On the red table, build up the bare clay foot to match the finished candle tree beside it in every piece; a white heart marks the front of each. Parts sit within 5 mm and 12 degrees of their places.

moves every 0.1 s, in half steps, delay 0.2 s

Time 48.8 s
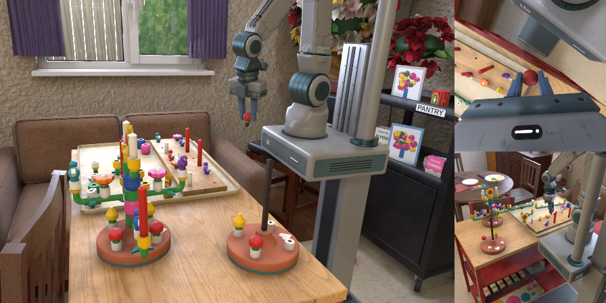C519 R519565527508598515586501449030e566447555

R554492380498464498500
R547496376498464498500
R541500373498466500500
R535506371498466500500
R529510370498466498500
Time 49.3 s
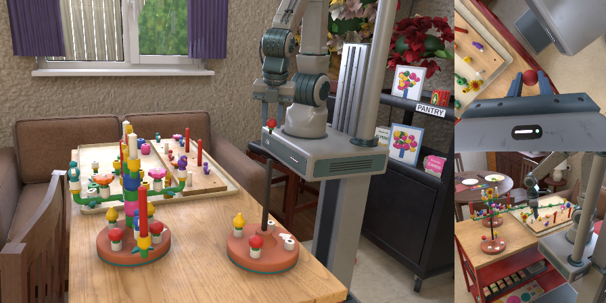C519 R533563496503598518598501478030e564447547

R521516367500466498500
R515522367498468500500
R509528368498468500500e467546397
R503534370498468500500
R497546373498470500500
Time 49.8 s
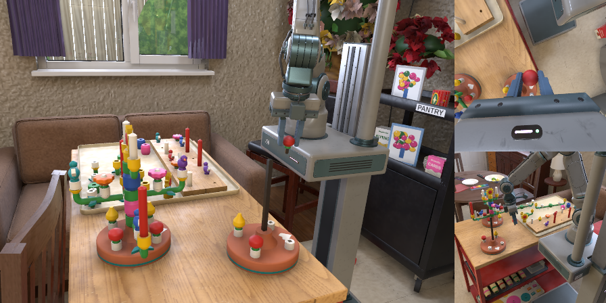C519 R539567462498598518600500508030e552454525

R493556377498472500500
R492570387498472500500
R490584401498476500500
R490598425498484500500
R492604451498490500500
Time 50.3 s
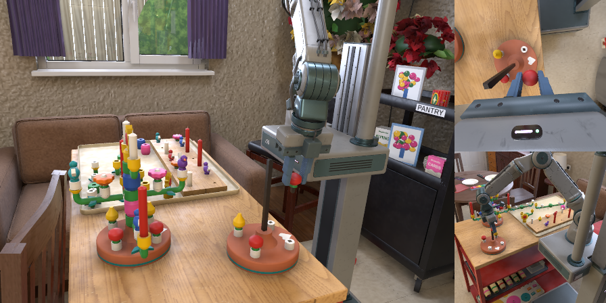C519 R538581431494598517594500535030e545472498

R494584475
R497556492
R498528498
hold
hold
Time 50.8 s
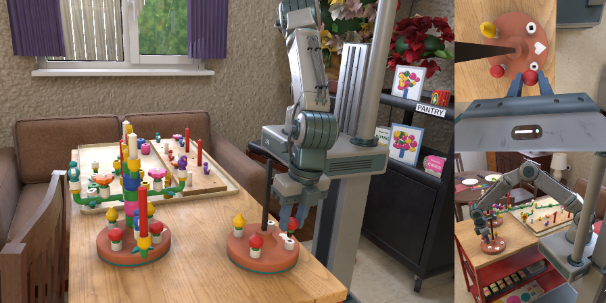C519 R536601422493598516592500540030e542488483

R500500502
hold
R502502504
R501502506
R503502508
R503504508
R503504510
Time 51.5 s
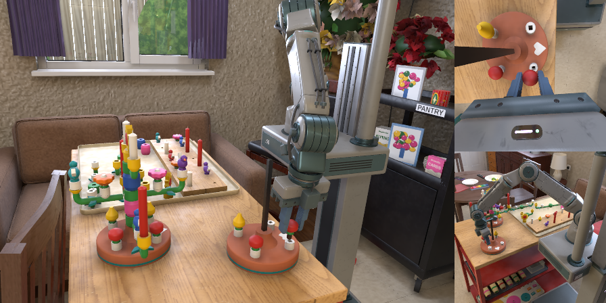C519 R537602423493598516592500540030e542489483

R503504510
R501506508500498500500
R501508506
R502510504
R502510502
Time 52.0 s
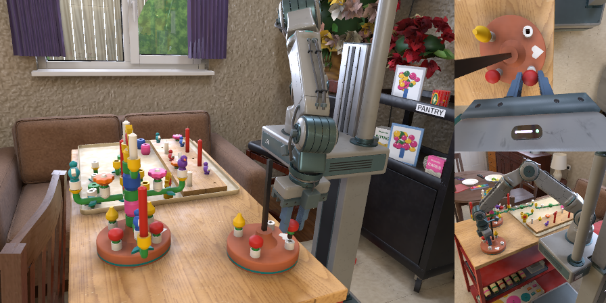C519 R537604425493598516591500541030e542488484

R500510502
R500510500
R500510500
R498510500
R498510500
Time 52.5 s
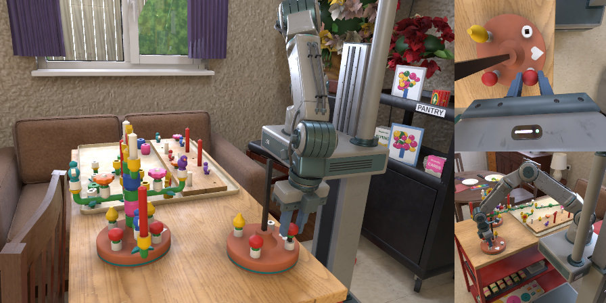C519 R538606426493598516591500541030e542489483

R498510500
R498510500
R498508500
hold
R498504500500500500516
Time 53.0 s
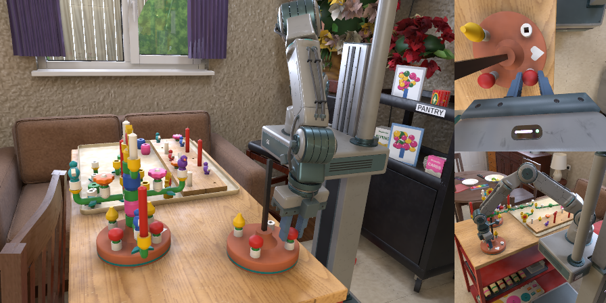C519 R538609426493598516591500541030e542491482

hold
R500500500
hold
hold
hold
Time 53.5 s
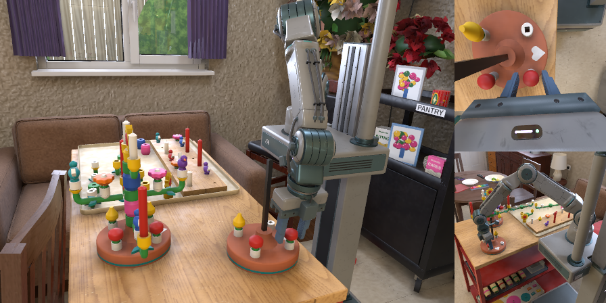C519 R537610425493598516591500541046e541491482

R500484502
R500464502
R500432504
R501408508
R504392526500504500500
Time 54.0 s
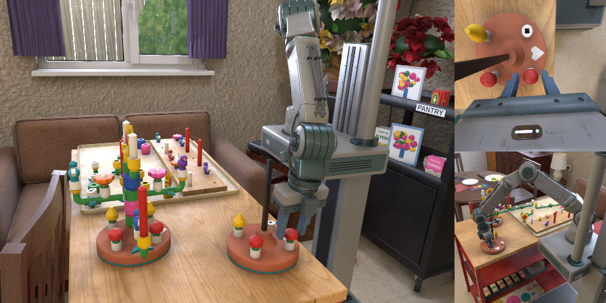C519 R537606426493598516591500541046e542489483

R504394551502506502500
R503408579504510502500
R502424597504510500500
R499442610506512501500
R492456618506512501500
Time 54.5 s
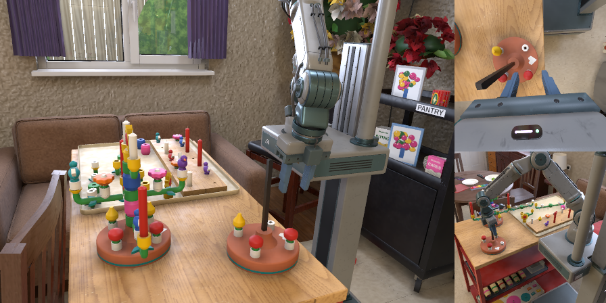C519 R538580435492598517593501537046e545471498

R486470621506514501500
R477478623506514501500
R467488622506514503500
R460496619506514501507
R450504614506516501500
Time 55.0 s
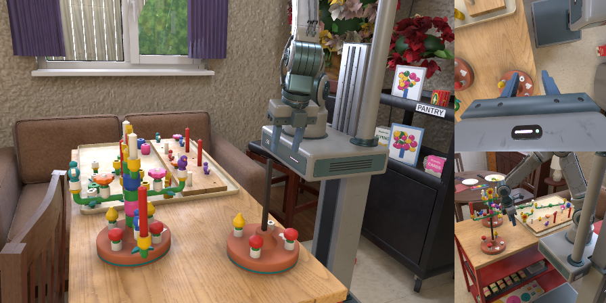C519 R535569466494598521597500526046e550455522

R440510609506516501500
R431516602506514501500
R424520596506514501500
R416526587506514501500
R411530579506514501500
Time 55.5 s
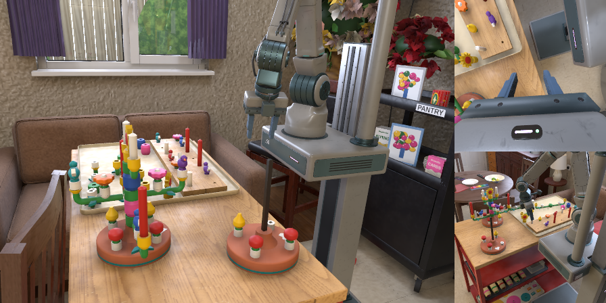C519 R522570495497597526599500513053e553450536

R406536570506514501500
R402538562504512500500
R399542554504512502500
R396548547504512502500
R396556539504512500500
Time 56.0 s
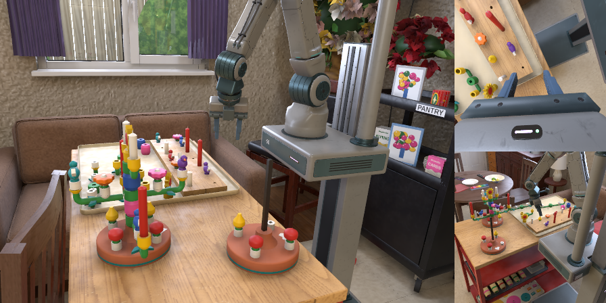C519 R498579516501595530600499500053e540454536

R399562531504510500500
R410568524504508502500
R426572518502508502500
R455562510
R478544502
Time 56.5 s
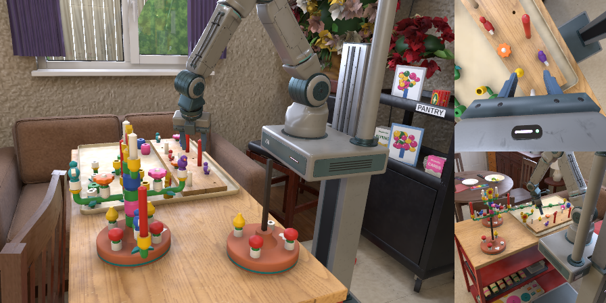C519 R472594527504594534599500490053e517467531

R494520499
R498506498
hold
R500500498
hold
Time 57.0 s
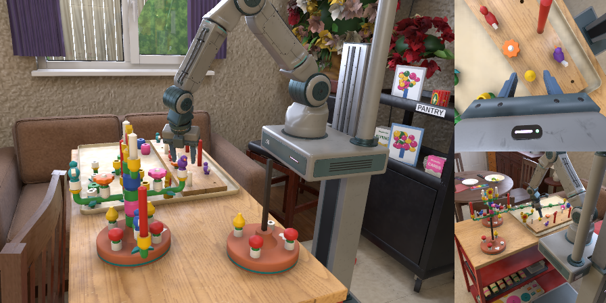C519 R466604528504594534599500488053e509475528

hold
R500514500
R498530498
R496542498
R498546498
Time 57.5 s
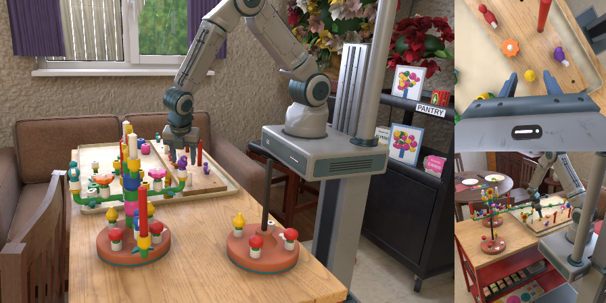C519 R466606528504594534599500488053e509475528

R500538498
R498524498
R500510500
hold
R500500500
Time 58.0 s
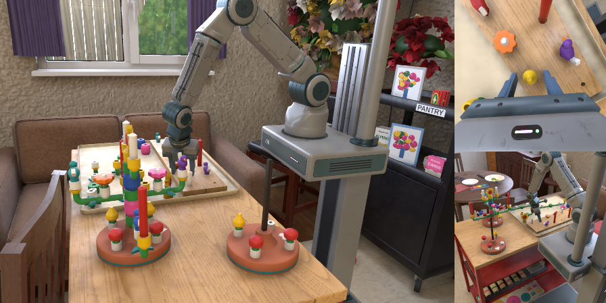C519 R465615528504594534599500488053e504482524

R500500500500500500460
R500500500500500500460
R500500500500500500465
hold
hold
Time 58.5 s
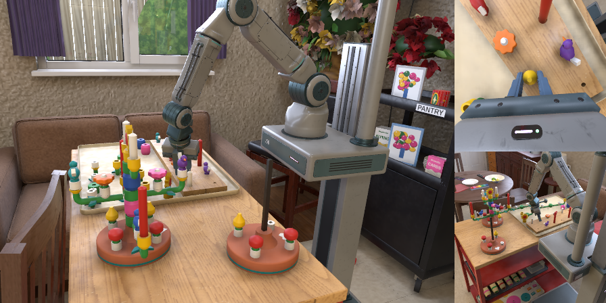C519 R465615528504594534599500488028e504482524

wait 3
R500486500
R500470500
R500450502
R504434498500498500500
R513420485500490500500
R529416468500478500500
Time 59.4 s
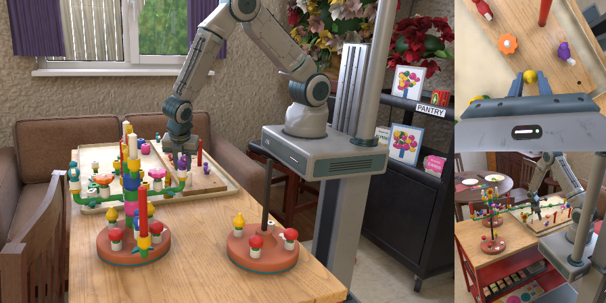C519 R465609528504594534599500488028e506478526

R547424444502464500500
R563440425502454498500
R570456414502448498500
R574468410500448500500
R576480408500448500500
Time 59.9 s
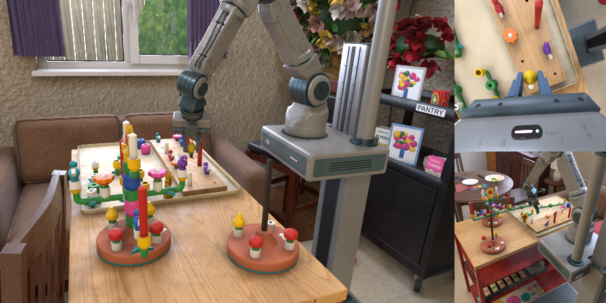C519 R474590516495594534599500513028e522464528

R576488406500448500500
R577494404500448500500
R579498404500450500500
R579504404500450500500
R577510402500448500500
